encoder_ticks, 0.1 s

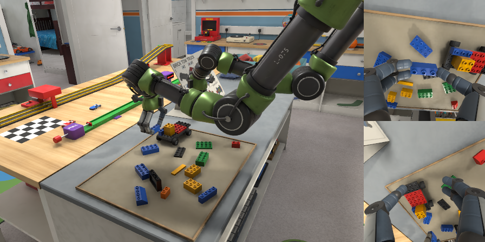R joints -27 21 89 -23 -77 -146, 602 1 118, 0 0 -100, -99 15 0, 72, tips 0 -45 145, 12 44 147, -12 44 147. L joints 7 25 80 40 -98 103, 626 223 100, 0 1 -100, 22 -98 -1, 43, tips 0 30 129, 12 -30 131, -12 -31 131. Torso joints 616. Base. Camera -46 802 533, 62 -67 -41, -74 -67 -3
1738,2291,3055,1790,1174,391,72,0,-45,145,12,44,147,-12,44,147,2133,2329,2963,2502,931,3224,43,0,30,129,12,-30,131,-12,-31,131,616,0,0,2048

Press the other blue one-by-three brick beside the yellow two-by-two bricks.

1738,2291,3056,1790,1174,391,72,0,-44,145,12,44,147,-12,44,147,2058,2316,2979,2503,948,3252,28,0,27,128,12,-26,130,-12,-29,130,616,0,0,2048
